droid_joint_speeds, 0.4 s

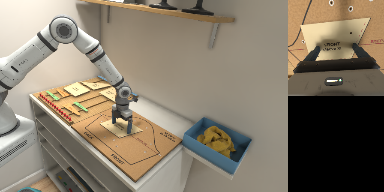R joints 50 43 100 0 36 -30, 417 -419 31, 0 0 -100, -34 -94 0, 110. Torso joints 516. Base. Camera -355 -787 665, 85 28 -45, 36 -93 10

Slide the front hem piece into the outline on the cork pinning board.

[0.14, 0.01, -0.03, 0.00, 0.01, -0.14, 0.00, 0.000, 0.000, 0.000, 0.000]
